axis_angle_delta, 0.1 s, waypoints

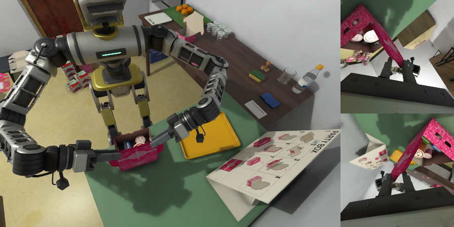R 506 -71 1044, 3 87 -50, -69 -35 -63, 27. L 503 64 1044, 4 -86 -50, 69 -33 64, 27. Base. Camera 735 -5 1570, -51 25 -82, 34 94 7

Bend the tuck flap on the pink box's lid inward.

right position: -0.1 0.1 -0.2; rotation: -0.02 -0.87 0.50 12.9
left position: -0.3 0.0 0.0; rotation: 0.06 -0.86 -0.50 12.7
base: 0.0 0.0 0.0
